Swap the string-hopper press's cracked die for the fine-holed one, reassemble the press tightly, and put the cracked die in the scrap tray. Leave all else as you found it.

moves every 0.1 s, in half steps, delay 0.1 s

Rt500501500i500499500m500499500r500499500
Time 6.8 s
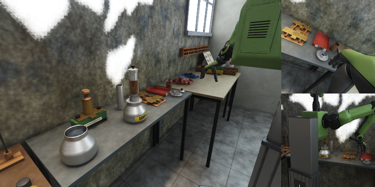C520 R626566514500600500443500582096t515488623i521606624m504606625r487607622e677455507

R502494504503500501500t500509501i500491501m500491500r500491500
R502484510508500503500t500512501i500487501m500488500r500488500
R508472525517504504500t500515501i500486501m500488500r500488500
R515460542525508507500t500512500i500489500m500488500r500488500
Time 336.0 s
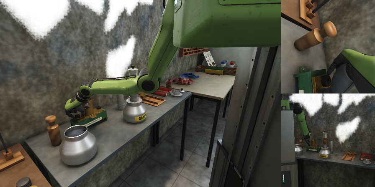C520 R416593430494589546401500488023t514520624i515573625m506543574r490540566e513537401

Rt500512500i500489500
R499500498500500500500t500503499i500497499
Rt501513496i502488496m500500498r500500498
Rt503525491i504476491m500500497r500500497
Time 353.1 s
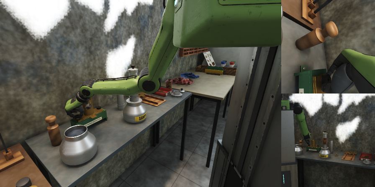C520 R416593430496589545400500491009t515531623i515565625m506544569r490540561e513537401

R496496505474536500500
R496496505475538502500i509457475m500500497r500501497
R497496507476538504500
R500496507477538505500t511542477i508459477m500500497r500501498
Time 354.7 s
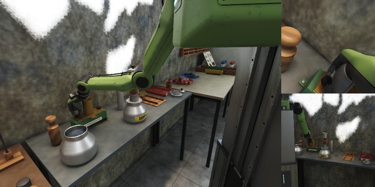C520 R415593431502600503414500551010t508529624i517563625m506545563r490543555e507534403

Rt500498499i500503500
R503500501500500500500t500497499i500503500
Rt503490500i499509500m500499505r500498504
Rt505492501i498510500m500498507r500497506
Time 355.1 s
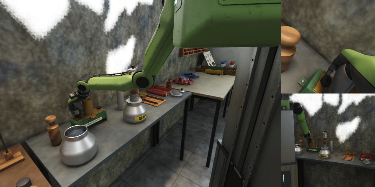C520 R416593431502600503414500552015t507526623i517568625m506545563r490543556e507534403

Rt506496501i499506500m500498508r500497507
Rt504500501i499500500m500500506r500499506
Rt503501501m500501504r500500504
R499500498505490497500m500501503r500501503
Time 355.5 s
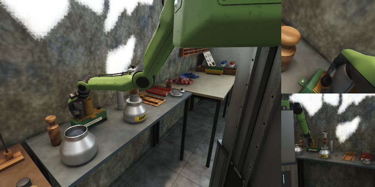C520 R416593431502600503414500552024t514520624i515574625m506543573r490540564e508534403

R499500496513478494500
R498500494519468492500
R498500494521464491500
R499500496523462492500
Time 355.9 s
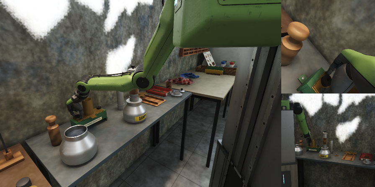C520 R416593431505599514407500536023t515520624i515574625m506544574r490541566e508534403

R501500494524462494500
R501502494524462496500
R501500494525464498500
R502502496525464498500
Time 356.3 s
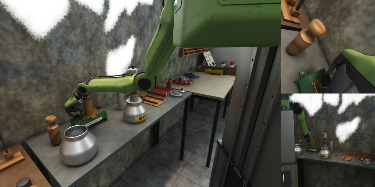C520 R415593430503595532400500510023t515520624i515574625m506544574r490541566e509535402

R504502495526464500500
R501502494523468502500
R502502496518474502500t500503500i500498501
R502502496511484502500t500512500i500490501
